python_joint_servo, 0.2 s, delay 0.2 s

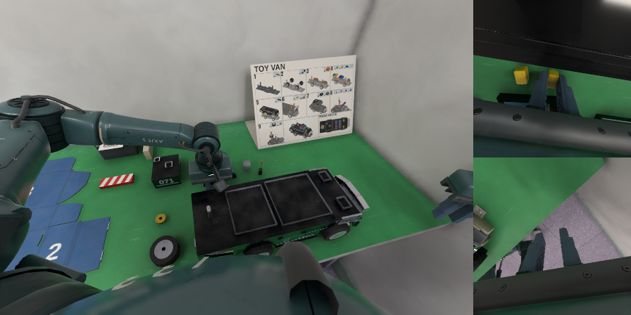R joints 96 71 -103 103 -91 82 31, 434 -381 114, 1 -1 -100, 0 -100 1, 23. L joints 79 45 -100 109 -104 75 92, 412 179 21, 0 0 -100, -44 90 0, 15. Torso joints 382. Base. Head 16 46. Camera 107 22 511, 67 19 -72, 27 -96 0
right.servo_j([1.673, 1.246, -1.805, 1.797, -1.581, 1.424, 0.548])
right.gripper.move(0.023)
left.servo_j([1.376, 0.791, -1.753, 1.903, -1.813, 1.315, 1.614])
left.gripper.move(0.015)
torso.move(0.382)
base.move(0.000, 0.000, 0.000)
head.move(0.272, 0.798)

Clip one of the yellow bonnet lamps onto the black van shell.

left.servo_j([1.443, 0.811, -1.721, 1.945, -1.746, 1.377, 1.616])
left.gripper.move(0.000)
head.move(0.270, 0.798)
